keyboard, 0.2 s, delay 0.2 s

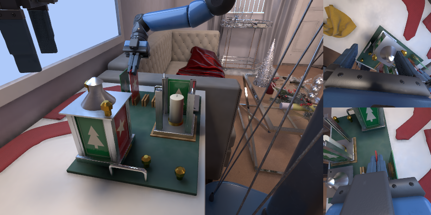R -114 243 681, -15 67 -73, -98 0 20, 6. L -210 82 318, -3 100 2, -23 -3 97, 94. Base. Camera 1179, 0 51 86, 100 0 0

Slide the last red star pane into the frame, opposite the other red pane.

R> d14 r34 s23 i1 x6
